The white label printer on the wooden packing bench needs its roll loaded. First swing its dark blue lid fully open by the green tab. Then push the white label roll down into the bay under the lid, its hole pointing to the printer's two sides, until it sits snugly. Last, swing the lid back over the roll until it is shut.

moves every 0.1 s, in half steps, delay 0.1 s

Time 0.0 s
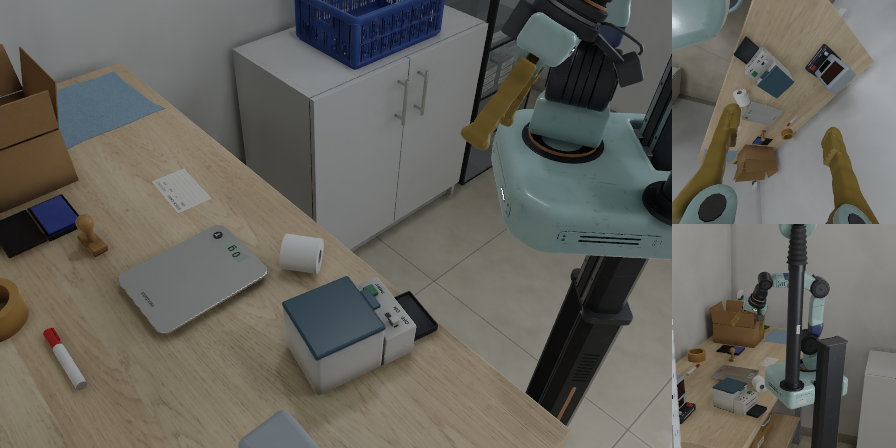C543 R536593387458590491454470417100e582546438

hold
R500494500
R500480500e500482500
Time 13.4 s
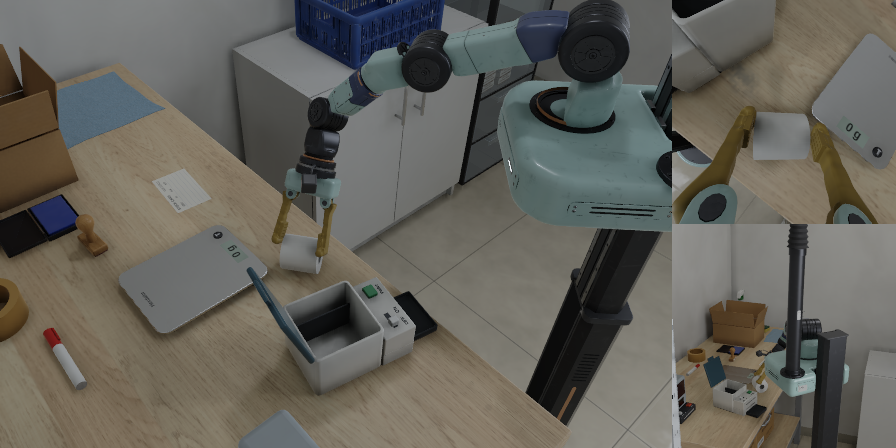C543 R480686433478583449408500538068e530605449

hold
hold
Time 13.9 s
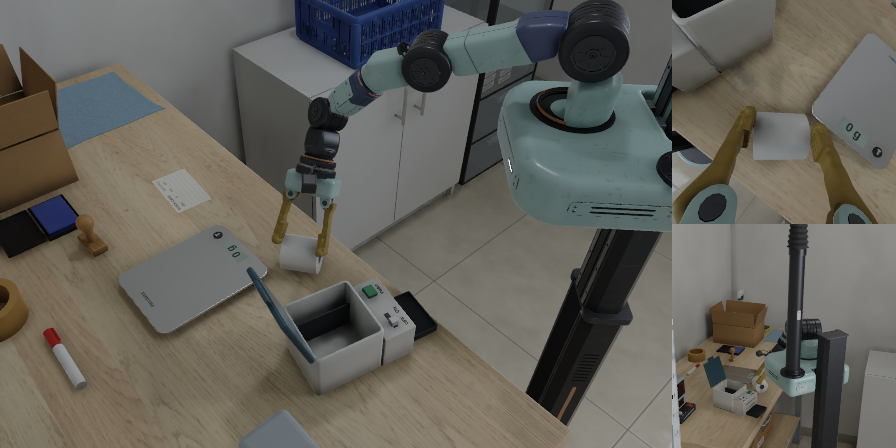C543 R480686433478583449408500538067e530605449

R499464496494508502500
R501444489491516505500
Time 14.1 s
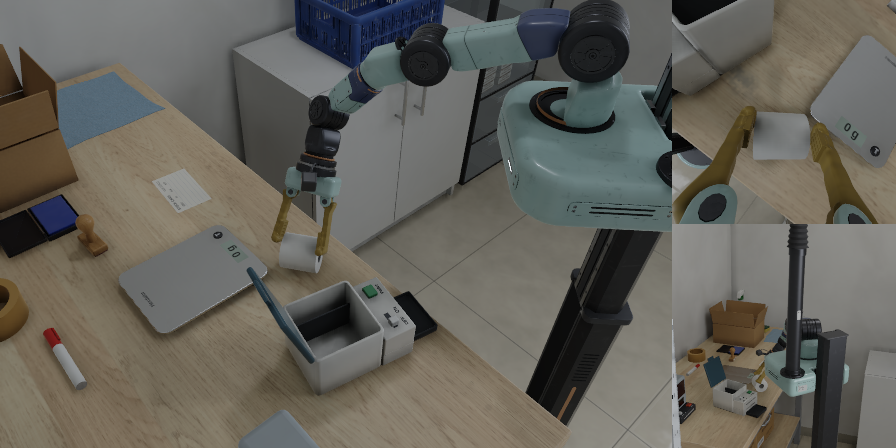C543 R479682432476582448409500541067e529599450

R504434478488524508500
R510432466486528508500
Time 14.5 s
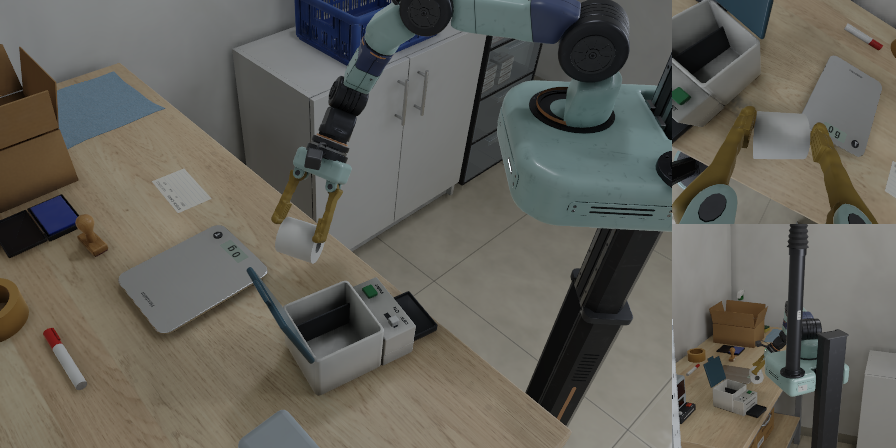C543 R480668426461575447419499559067e528580449

R515452440488532508500
R517460433493532506500
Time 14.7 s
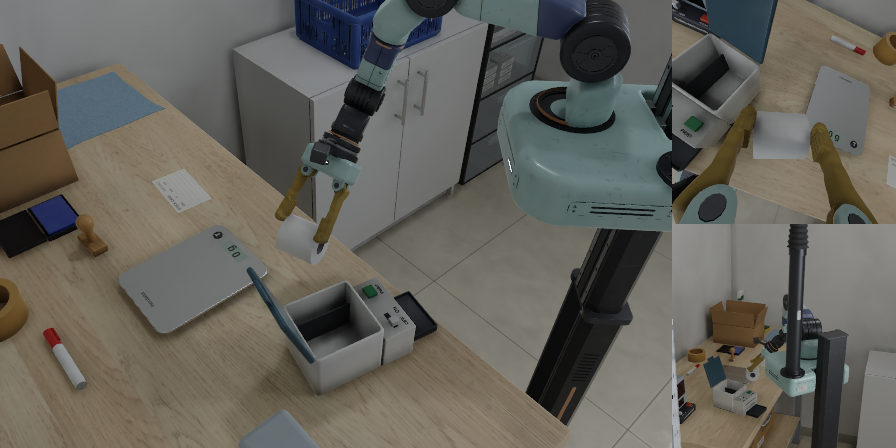C543 R482663419452572449427500568067e528573445

R520466428495532504500
R520474428498534501500
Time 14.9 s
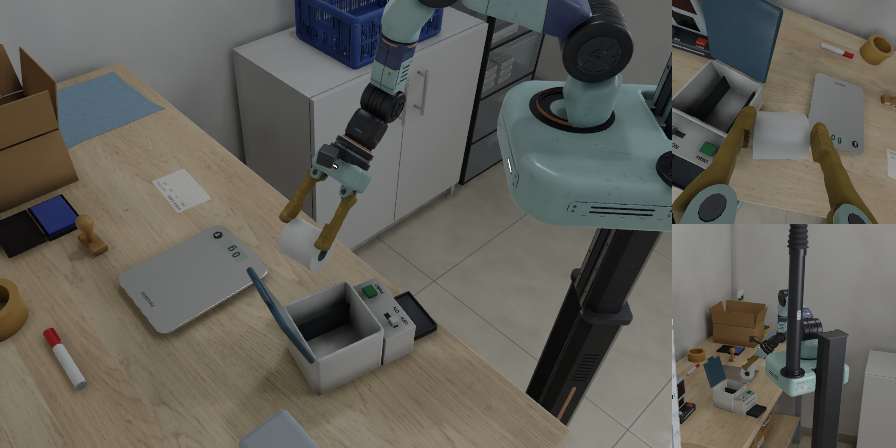C543 R484659412446571455436499577067e528568437

R520482428499534498500
R522490428501534496500
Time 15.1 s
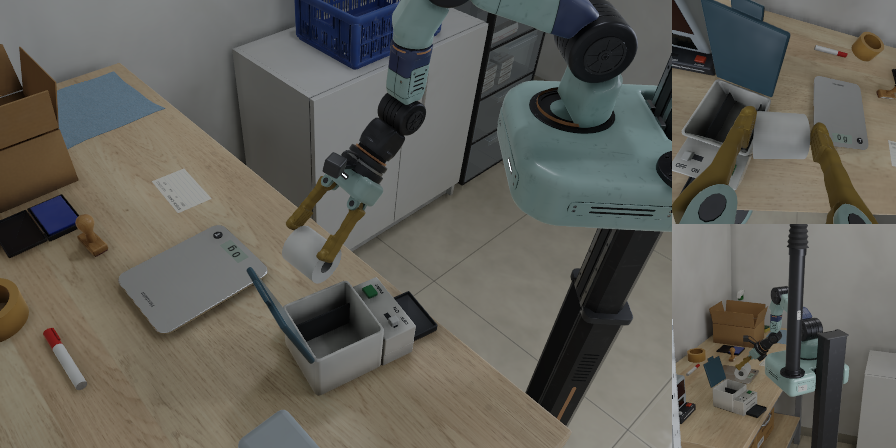C543 R486657404441571462446499584067e530565427

R520498430502532493500
R518502437502528491500
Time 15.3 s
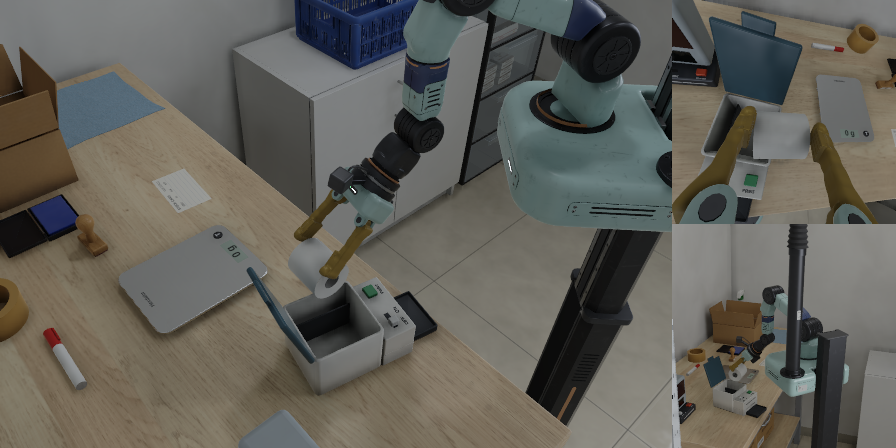C543 R489657396438573471457499590067e533563416

R515504448502524491500
R511506464500516494500
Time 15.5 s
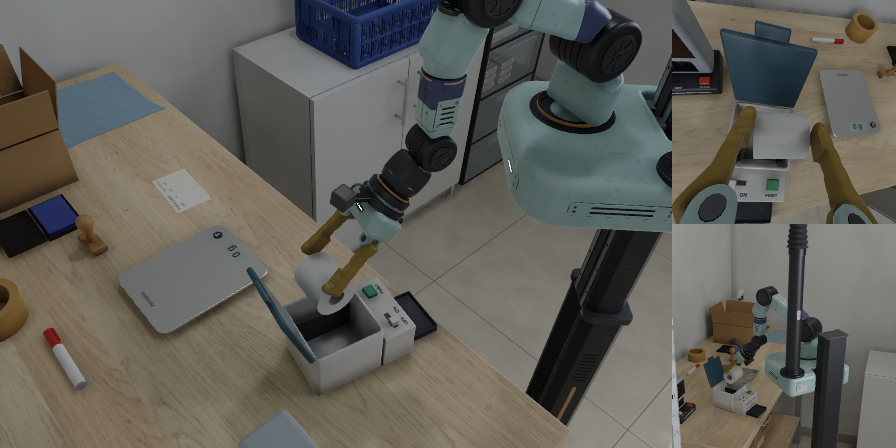C543 R490657390438575478465500594067e536563408

R508506477499510496500
R506504490499506498500
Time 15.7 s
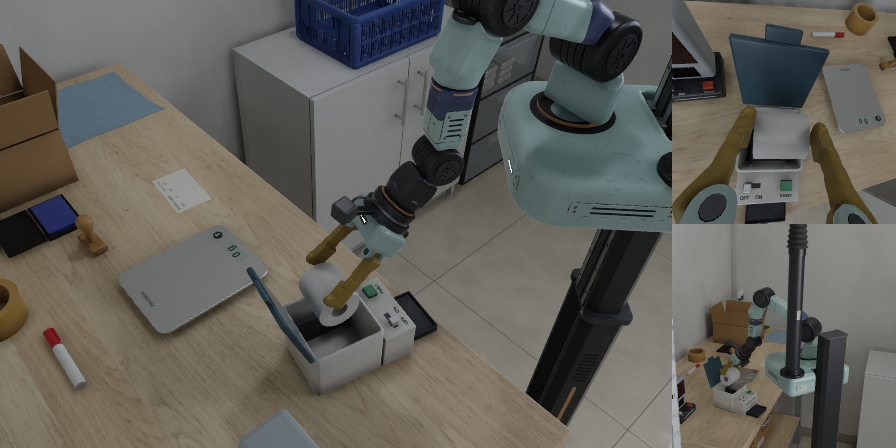C543 R491658387439576480469500595067e538564405

R501502498
R500500500
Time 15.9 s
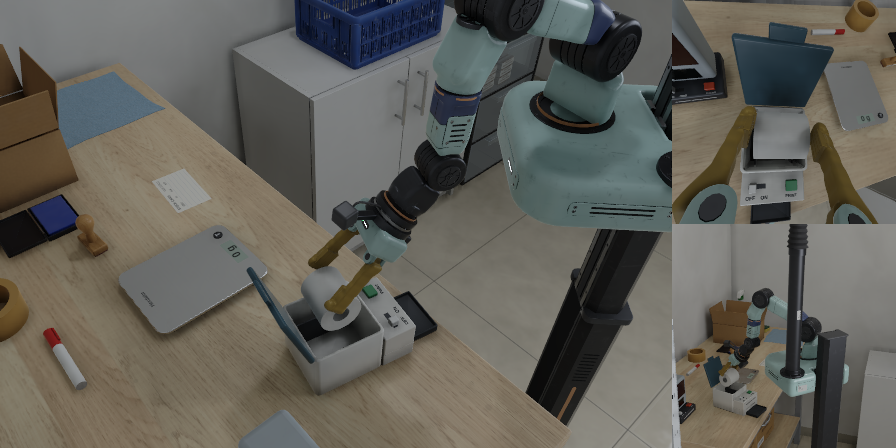C543 R492659386439576481470500595067e538564405

hold
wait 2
R500498500500502500500
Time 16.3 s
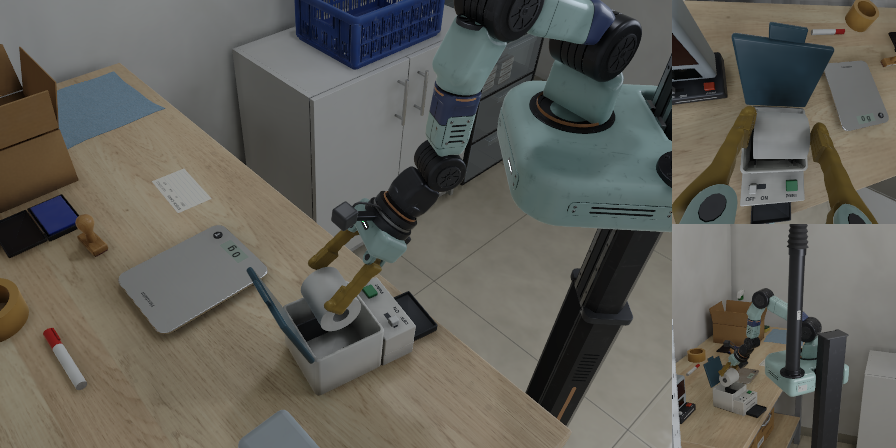C543 R492659386439576481470500595067e538564405

hold
hold
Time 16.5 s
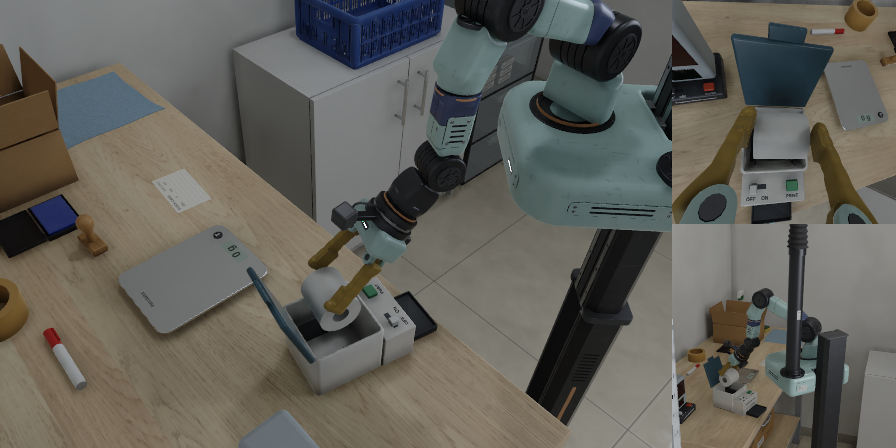C543 R492658386438577481471500596067e538564404

R500516500500498500500
R500532500
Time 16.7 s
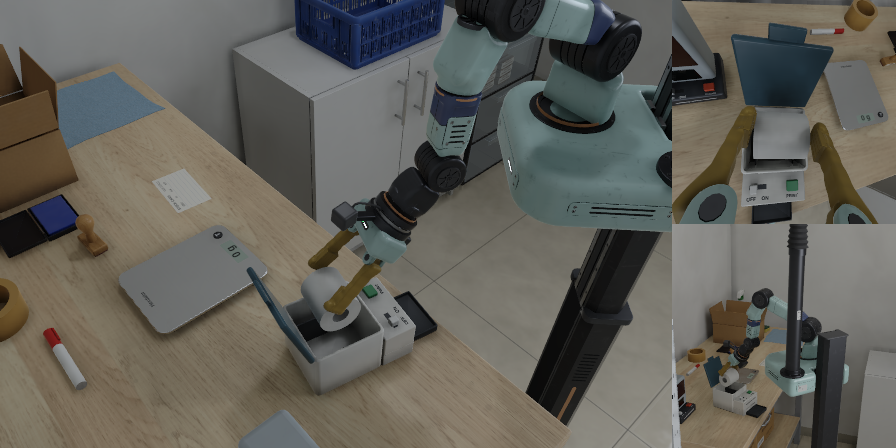C543 R491660386439577481471500596067e538565404

R500546500500498500500
R500554500
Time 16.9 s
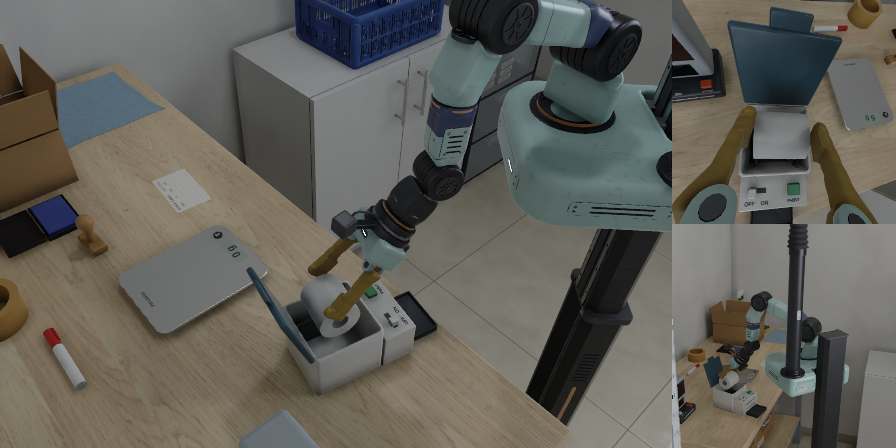C543 R491665386439576481470500595067e536570403

R500554500
R502550501
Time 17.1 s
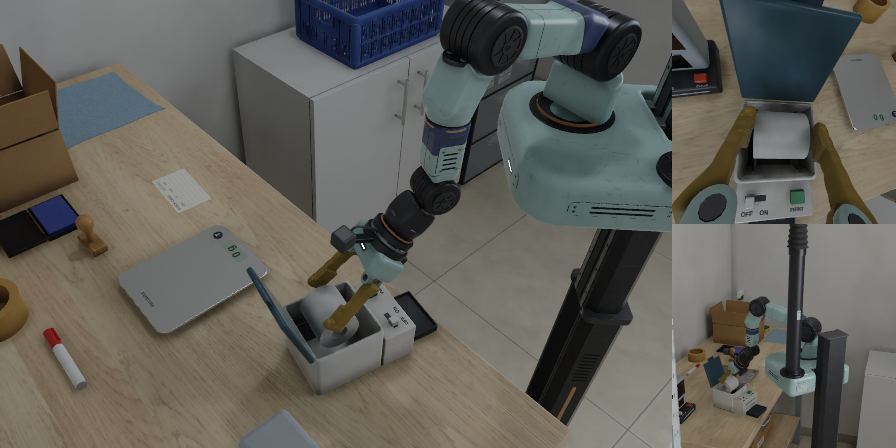C543 R491671386439576480470500595067e535576402

R502544501
R502538501
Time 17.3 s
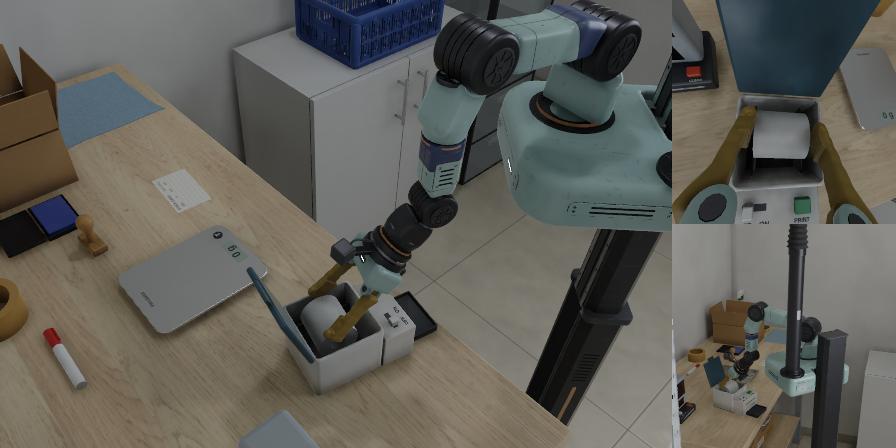C543 R491676386439576480470500595067e534581402

R502532501
R501526502
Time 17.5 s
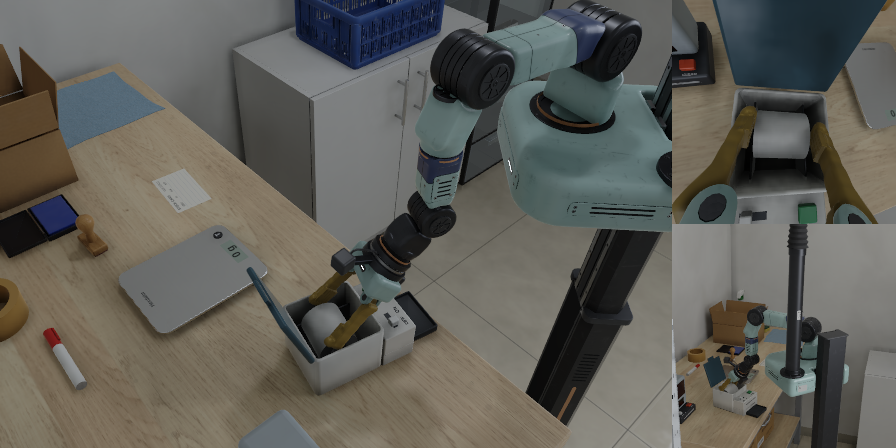C543 R491680386439576480470500595067e533584402

R501520502
R501514502500500500510
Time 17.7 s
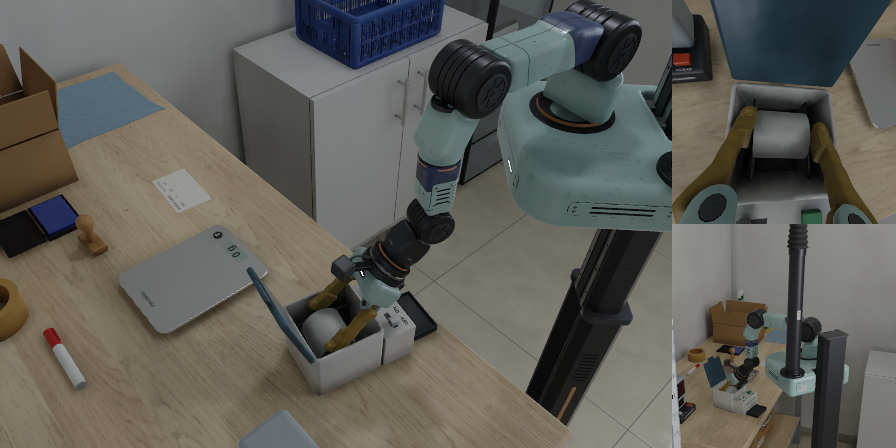C543 R491682386439577480470500595067e533587402

R501508502500500500506
R502506501
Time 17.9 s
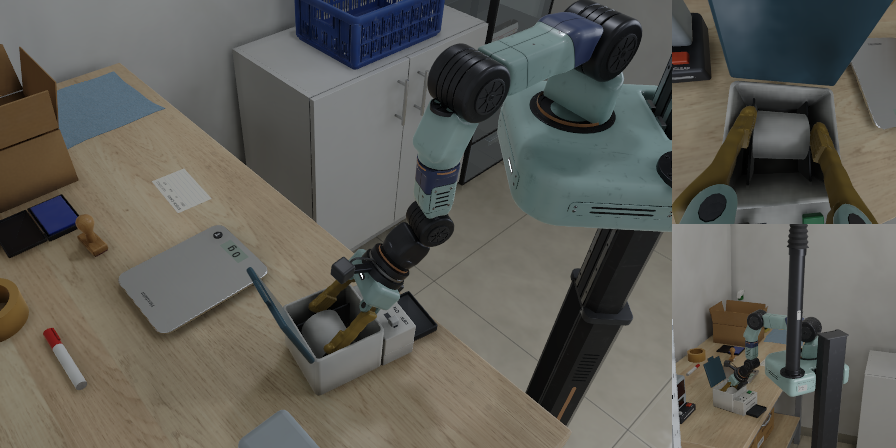C543 R491683386438576480469501595068e533587402

hold
R498498501
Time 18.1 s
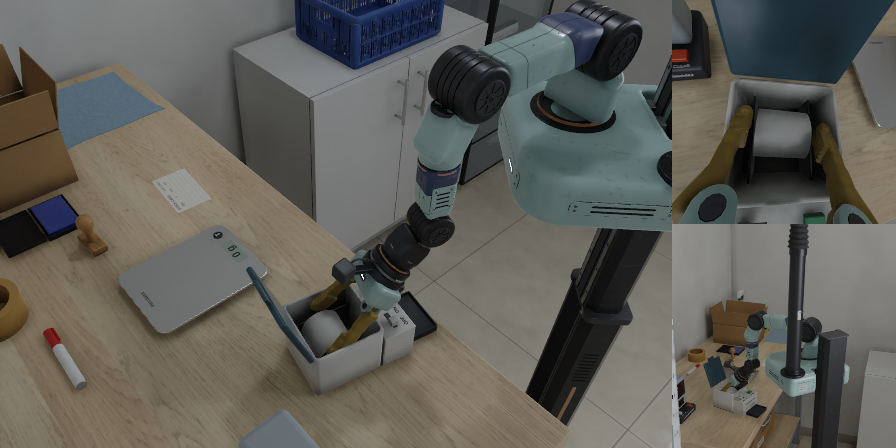C543 R492683386439576480469501595074e533588402

R498482501
R501464502
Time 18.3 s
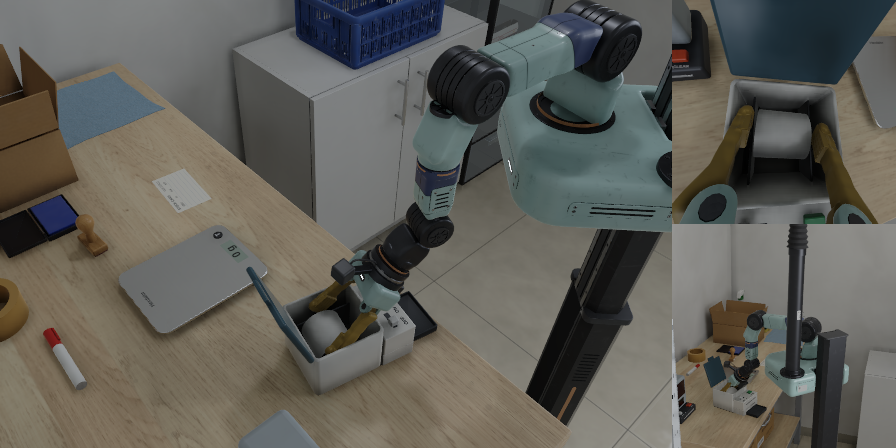C543 R491682386439577480470500595073e533586402

R504446501500490500500
R506436500500480500500
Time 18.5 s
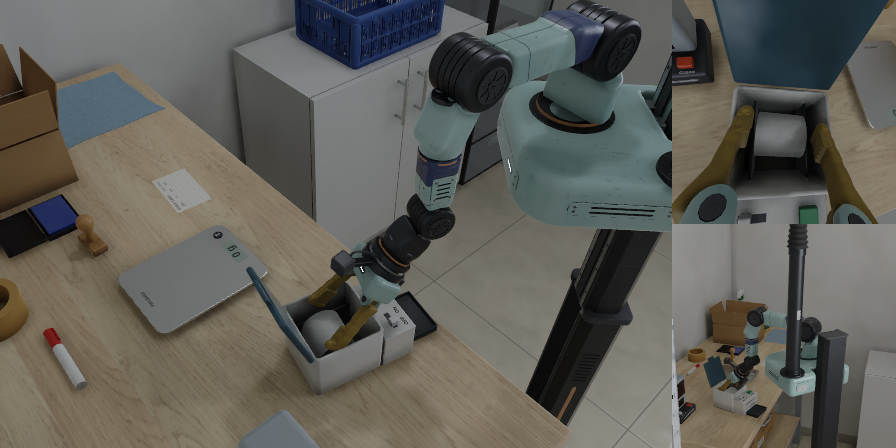C543 R492676386440577478467500594073e533580403

R504446501500476500500
R502464501500476500500
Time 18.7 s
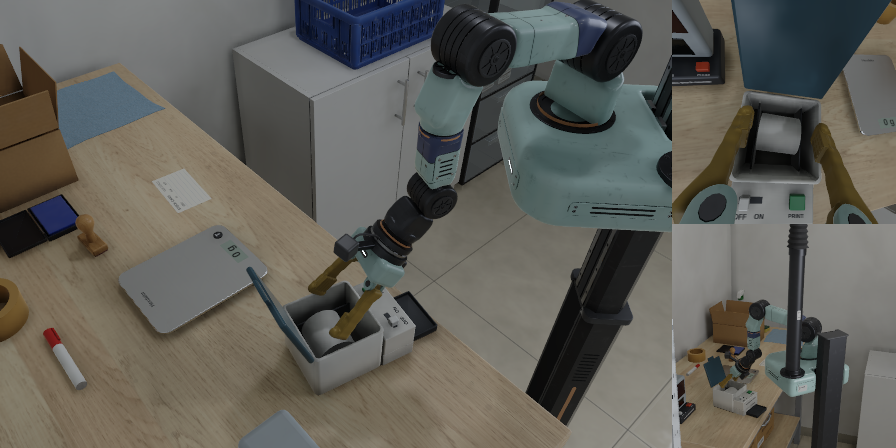C543 R492670386442577473459500591073e533574406

R500480500500484500500
R500492500500492500500
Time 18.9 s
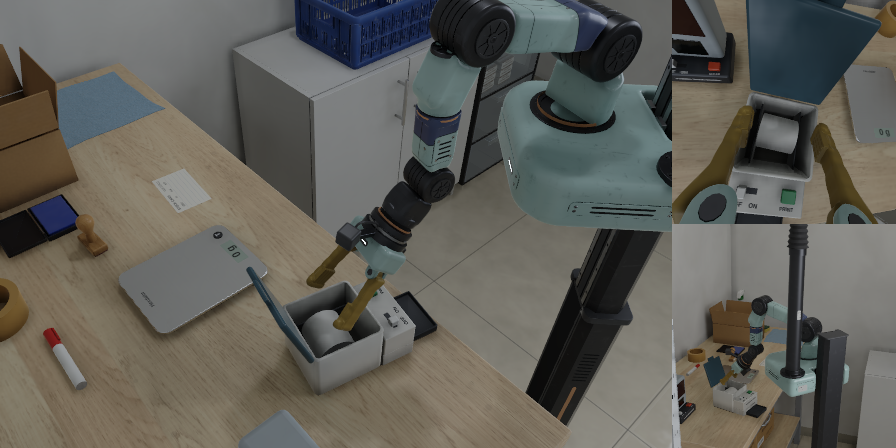C543 R492667386444577469453500588073e533572408

hold
hold
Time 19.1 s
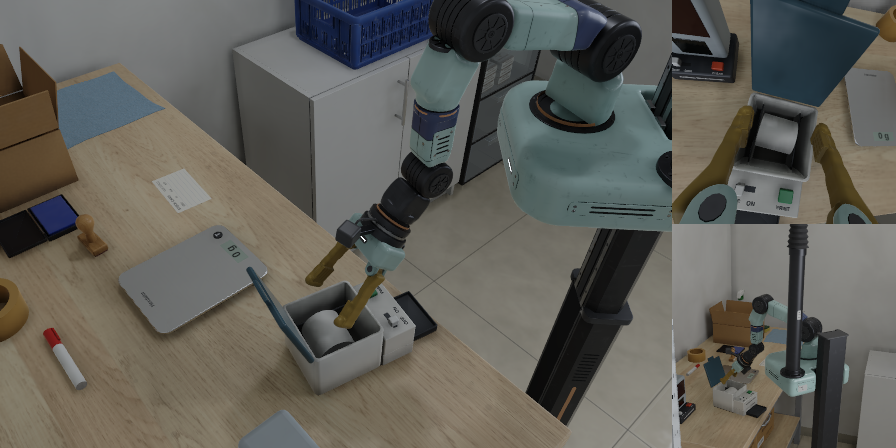C543 R492667386444577469451500587073e532572408

hold
hold
hold
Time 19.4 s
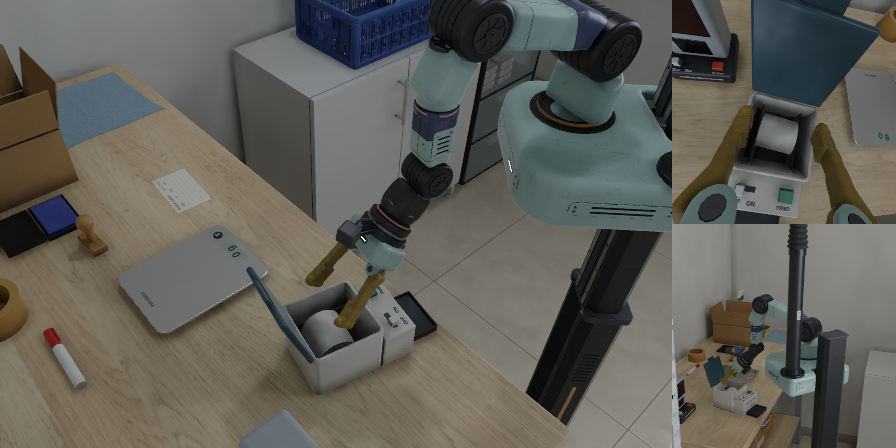C543 R493667386444577469451500587073e532572408

R495472497499500502483
R488444495497500505500
